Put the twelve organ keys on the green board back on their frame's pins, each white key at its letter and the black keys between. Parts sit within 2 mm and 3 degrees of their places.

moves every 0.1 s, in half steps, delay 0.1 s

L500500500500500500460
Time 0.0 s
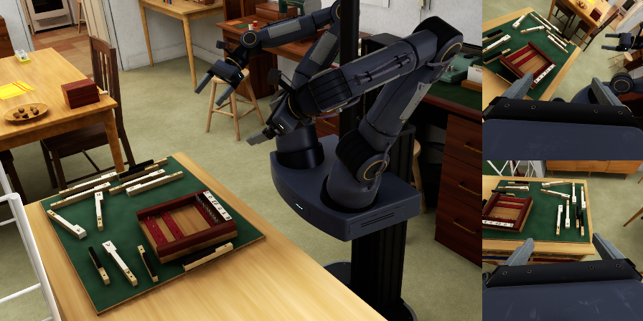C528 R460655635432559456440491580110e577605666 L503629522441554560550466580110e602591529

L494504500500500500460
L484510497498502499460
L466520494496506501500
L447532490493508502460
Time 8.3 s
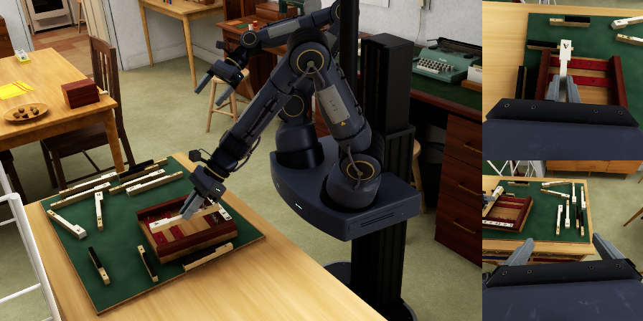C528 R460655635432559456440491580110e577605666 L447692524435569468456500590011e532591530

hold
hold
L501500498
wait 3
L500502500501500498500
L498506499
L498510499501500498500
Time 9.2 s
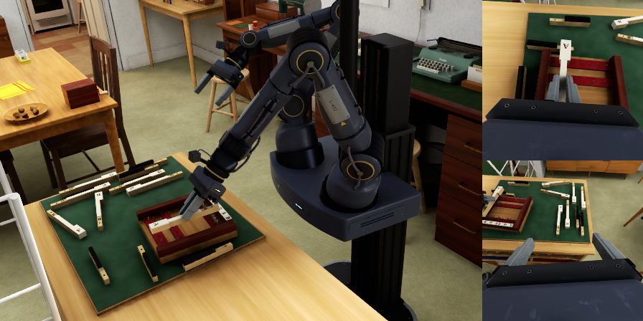C528 R460655635432559456440491580110e577605666 L447693524435570468456500590011e532591530

L501514498
L502518499
L502520501
L500520500
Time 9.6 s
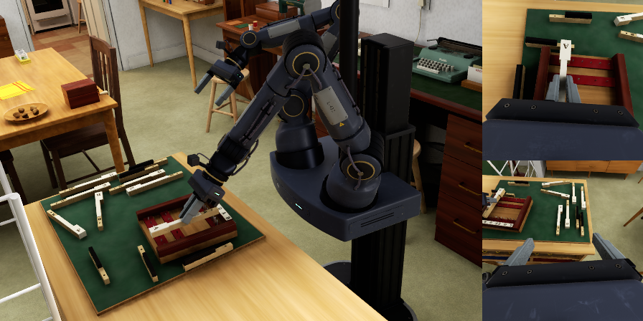C528 R460655635432559456440491580110e577605666 L447696524436570469456500590011e530592530

L500520500
L501520498
L501518498
L500514500
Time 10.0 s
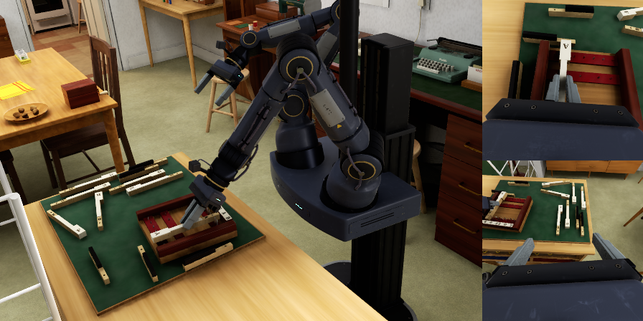C528 R460655635432559456440491580110e577605666 L447700524436570469456500590011e526594530

L500508500
L501504498
hold
hold
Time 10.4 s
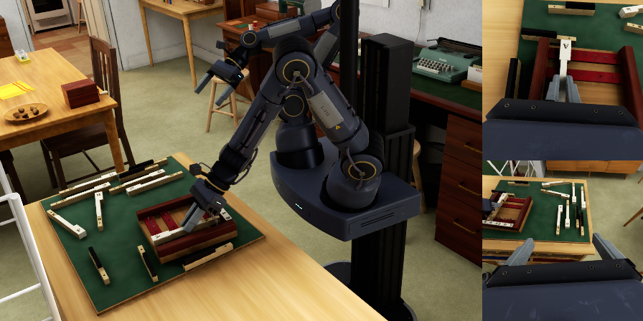C528 R460655636432559456440491580110e577605666 L447702524436570469456500590011e524595530

L501502498501500498510
L501502498501500498506
hold
hold
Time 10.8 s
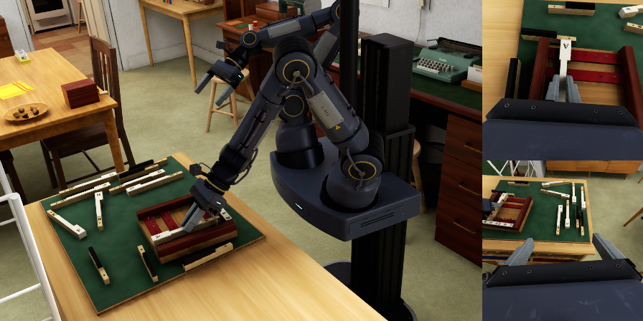C528 R460655636432559456440491580110e577605666 L447702524436570469456500590018e524595530

hold
hold
L502496501
L502484501499500502500
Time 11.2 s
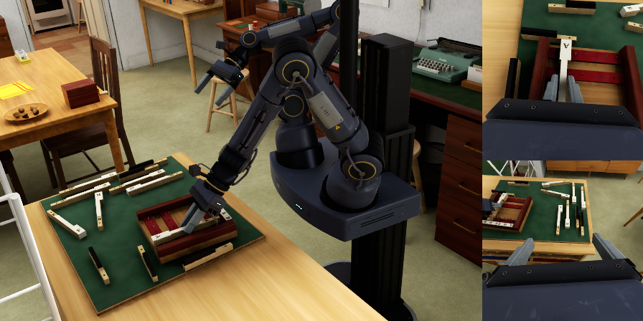C528 R460655635432559456440491580110e577605666 L447703524436570469456500590017e524595530

L502468501
L502450501
L502434501
L502428501
